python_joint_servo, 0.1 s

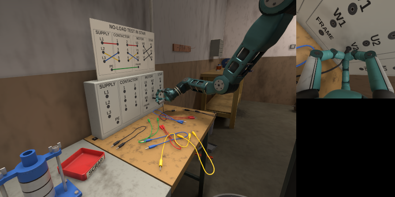R joints 30 23 67 54 -75 1, 651 -154 109, 94 -1 -34, 16 -87 47, 1, tips 0 -11 136, 3 2 134, -10 6 136. Torso joints 677. Base. Camera 147 667 381, 55 -79 -27, -82 -57 -4
arm.servo_j([0.521, 0.403, 1.173, 0.940, -1.314, 0.025])
arm.gripper.move(0.001)
arm.move_thumb(0.000, -0.011, 0.136)
arm.move_index(0.003, 0.002, 0.134)
arm.move_middle(-0.010, 0.006, 0.136)
torso.move(0.677)
base.move(0.000, 0.000, 0.000)

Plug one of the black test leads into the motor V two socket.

arm.servo_j([0.502, 0.456, 1.078, 0.944, -1.270, 0.001])
arm.gripper.move(0.000)
arm.move_thumb(0.000, -0.008, 0.134)
arm.move_index(0.001, 0.001, 0.133)
arm.move_middle(-0.006, 0.003, 0.134)
